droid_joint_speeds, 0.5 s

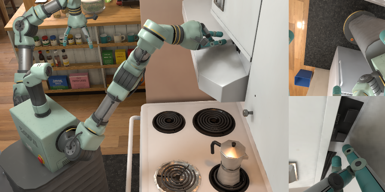R joints 138 10 38 56 91 117 -59, 456 -557 1652, 88 -41 -24, -8 38 -92, 30, tips 0 34 130, 13 12 156, -15 8 155. L joints 154 28 -118 72 -101 149 -110, 406 216 1389, 0 0 -100, 0 -100 0, 142, tips 0 82 147, 71 -41 147, -71 -41 147. Torso joints 378. Camera -371 -1076 2160, 53 58 -62, 71 -71 -6

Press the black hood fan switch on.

[0.01, 0.07, 0.01, -0.15, 0.11, -0.14, 0.13, 0.79, 0.000, 0.000, 0.000, 0.002, 0.002, 0.000, 0.000, 0.000, 0.000, 0.00, 0.00, 0.00, 0.00, 0.00, 0.00, 0.00, 0.00, 0.000, 0.000, 0.000, 0.000, 0.000, 0.000, 0.000, 0.000, 0.000, 0.000]
